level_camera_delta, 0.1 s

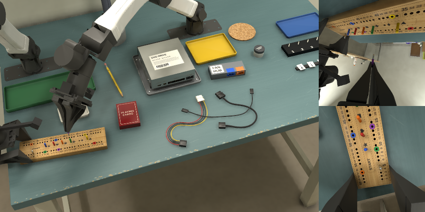R -416 947 660, 23 97 4, 19 0 -98, 70. L -287 864 672, -36 53 -76, 91 3 -41, 3. Camera 1784, -3 76 65, 100 4 0

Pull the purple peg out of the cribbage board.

R500500500500500500490 L500500500500500500497
